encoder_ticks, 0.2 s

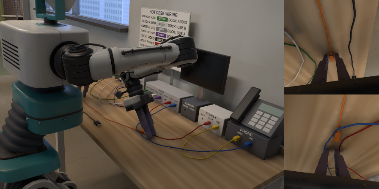R joints 100 26 -120 120 -99 93 -8, 369 -220 780, 10 -49 -87, 98 20 0, 18. L joints 97 50 -121 130 66 -96 158, 355 326 778, 12 49 -87, -97 23 0, 22. Torso joints 276. Base. Camera -299 -885 1284, 63 70 -34, 75 -65 6
3188,2342,678,3408,917,3103,1952,18,3157,2622,677,3524,2800,956,3851,22,276,0,0,2048

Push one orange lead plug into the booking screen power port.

3180,2317,688,3391,926,3106,1961,18,3158,2623,677,3524,2800,956,3851,22,276,0,0,2048
